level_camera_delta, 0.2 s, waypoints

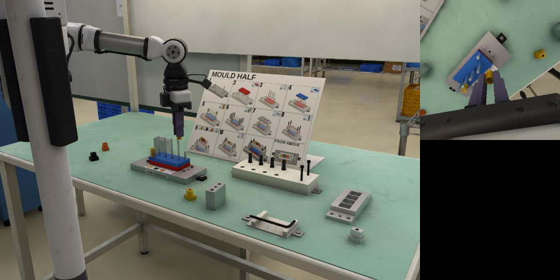R -95 313 1079, 0 100 0, 37 0 -93, 14. Base. Camera 452, -1 30 95, 100 2 0

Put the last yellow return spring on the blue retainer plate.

R513520526501500500493 B500500500
